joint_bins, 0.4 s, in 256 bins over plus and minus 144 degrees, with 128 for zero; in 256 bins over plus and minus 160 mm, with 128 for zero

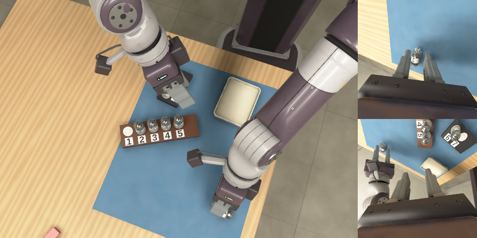R joints 20 25 25 91 38 49 -170, 476 -232 181, 13 45 -88, -82 -44 -35, 36. L joints -29 87 -14 52 -15 31 119, 648 -107 39, 43 -8 -90, -88 17 -43, 31. Torso joints 771. Camera 691 -184 756, -27 -7 -96, -24 97 -1

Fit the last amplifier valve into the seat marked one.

128 128 128 128 128 128 128 98 128 134 127 119 130 132 126 75 128
